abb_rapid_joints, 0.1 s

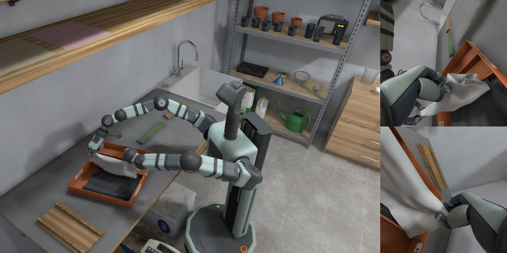R joints 126 24 19 56 4 -37 -67, 703 -298 1007, 21 -16 -96, 75 66 6, 1, tips 15 35 103, 18 50 106, 3 49 106, -11 43 103. L joints 120 -12 36 52 -26 -46 -69, 546 -177 1005, 24 -22 -95, 36 93 -12, 0, tips 15 -38 102, 19 -50 106, 2 -48 105, -11 -42 103. Torso joints 665. Base. Camera 674 844 2039, -33 -71 -62, -92 40 3
T_ROB_R: MoveAbsJ [125.8,24.3,18.9,55.7,3.8,-36.5,-67.0], vmax, fine, tool0;
T_ROB_R: g_MoveTo 1.5;
T_ROB_R: Set_thumb [14.6,35.0,102.8];
T_ROB_R: Set_index [18.4,49.7,105.8];
T_ROB_R: Set_middle [3.3,48.5,105.8];
T_ROB_R: Set_ring [-10.9,43.4,102.9];
T_ROB_L: MoveAbsJ [119.6,-12.1,35.7,52.3,-25.9,-46.4,-69.5], vmax, fine, tool0;
T_ROB_L: g_MoveTo 0.0;
T_ROB_L: Set_thumb [15.3,-38.3,101.5];
T_ROB_L: Set_index [18.6,-50.2,106.2];
T_ROB_L: Set_middle [2.2,-47.6,105.5];
T_ROB_L: Set_ring [-10.5,-41.7,102.6];
Set_torso [665.0];
Set_base [0.0,0.0,0.0];

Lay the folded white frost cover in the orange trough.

T_ROB_R: MoveAbsJ [124.5,24.2,19.1,56.0,3.3,-35.1,-66.9], vmax, fine, tool0;
T_ROB_R: g_MoveTo 0.0;
T_ROB_R: Set_thumb [14.7,47.3,97.9];
T_ROB_R: Set_index [17.2,38.1,101.5];
T_ROB_R: Set_middle [3.2,43.5,103.0];
T_ROB_R: Set_ring [-10.7,43.4,102.3];
T_ROB_L: MoveAbsJ [118.9,-11.7,34.7,53.0,-26.2,-45.2,-70.4], vmax, fine, tool0;
T_ROB_L: Set_thumb [17.8,-64.5,85.4];
T_ROB_L: Set_index [16.0,-26.0,94.7];
T_ROB_L: Set_middle [3.7,-36.7,99.8];
T_ROB_L: Set_ring [-10.2,-40.8,101.7];
Set_base [-0.1,0.0,0.0];
